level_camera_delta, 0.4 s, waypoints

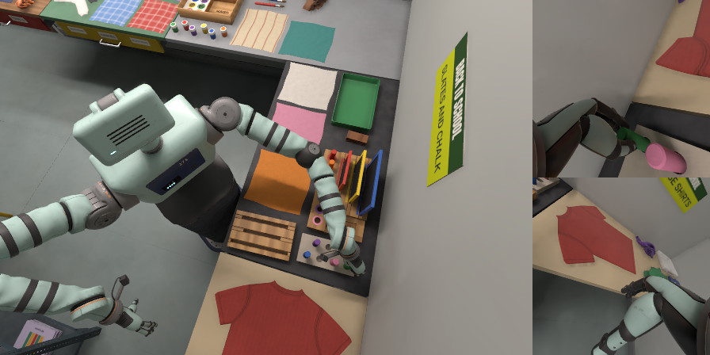R -441 877 -120, -8 99 9, 66 12 -74, 81, tips 13 -10 103, 18 89 104, 3 90 105. L 245 972 22, 0 100 0, -71 0 70, 16, tips 13 -24 105, 18 -52 105, 3 -52 105. Base. Camera 1049, -6 93 36, 100 6 0

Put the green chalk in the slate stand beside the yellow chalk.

R500500500 L501481499500500500485t500492498i500505499m500503499 B500500500
